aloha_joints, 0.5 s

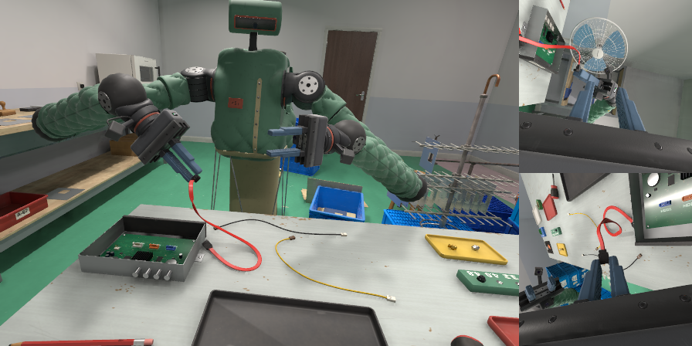R joints 71 39 -66 110 -88 59 61, 754 22 148, 11 73 -68, 10 -68 -72, 13. L joints 22 51 -18 130 -104 29 80, 693 181 210, 60 -80 0, 0 0 100, 33. Torso joints 574. Camera 1226 234 331, -93 -14 -33, -17 98 5
[0.384, 0.883, -0.320, 2.270, -1.811, 0.505, 1.400, 0.30, 1.231, 0.683, -1.159, 1.912, -1.537, 1.031, 1.058, 0.12, 0.574]

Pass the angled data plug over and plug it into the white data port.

[0.385, 0.883, -0.319, 2.271, -1.810, 0.506, 1.400, 0.30, 1.367, 0.640, -1.296, 1.861, -1.710, 1.267, 1.114, 0.00, 0.574]
